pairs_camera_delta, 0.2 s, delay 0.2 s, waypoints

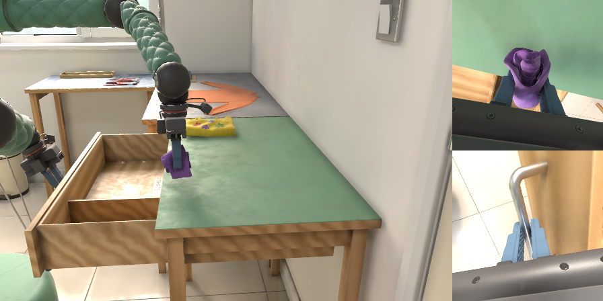R -514 110 1212, 44 83 35, 89 -44 -8, 12. L -127 27 1008, 2 96 28, 18 27 -95, 31. Base. Camera 1220, 0 -94 -35

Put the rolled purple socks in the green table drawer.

R: position x=+1 y=+1 z=+1 rotation rx=+0.3 ry=+0.7 rz=-0.4 grip=-11 | L: position x=-112 y=+17 z=-34 rotation rx=+0.4 ry=-0.9 rz=-0.2 grip=-1 | base forward=+1 left=-1 turn_left=+0.0
